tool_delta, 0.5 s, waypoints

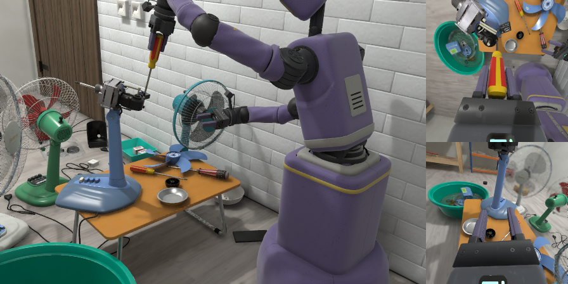R -20 533 1460, -89 0 -46, -44 -31 85, 36. L -167 247 1329, -26 96 4, 81 19 56, 29. Camera 1053, 1 39 92, 100 -3 0

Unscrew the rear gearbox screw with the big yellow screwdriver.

R500500501500500500500 L503502504502499409472
